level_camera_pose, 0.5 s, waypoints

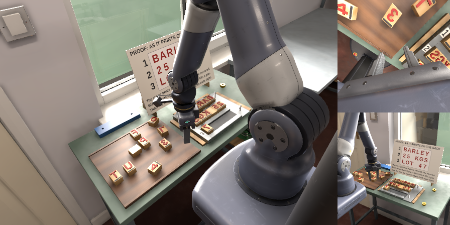R 14 541 547, 0 100 1, -11 -1 99, 49. Base. Camera 621, -5 63 78, 100 8 0
R504635387500600501489499599049 B500500500

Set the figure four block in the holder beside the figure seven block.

R479639366500600500552500585049
